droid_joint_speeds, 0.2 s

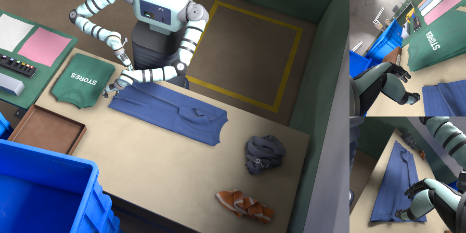R joints 41 54 -58 133 64 -71 43, 329 -78 923, 0 1 -100, 51 86 1, 40, tips 13 13 105, 18 65 105, 4 66 105. L joints 66 17 -58 70 79 -64 15, 531 -81 923, 0 0 -100, -49 87 0, 40, tips 13 -13 104, 18 -66 105, 3 -66 105. Torso joints 306. Base. Camera 1419 575 2671, -45 -14 -88, -37 93 5

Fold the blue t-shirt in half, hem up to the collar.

[-0.16, -0.06, -0.06, -0.13, -0.21, 0.14, -0.15, 0.51, 0.000, 0.000, 0.000, 0.000, 0.000, 0.000, 0.000, 0.000, 0.000, -0.09, -0.08, -0.03, -0.14, -0.09, 0.14, -0.14, 0.50, 0.000, 0.000, 0.000, 0.000, 0.000, 0.000, 0.000, 0.000, 0.000, 0.000, 0.000, 0.000, 0.00]
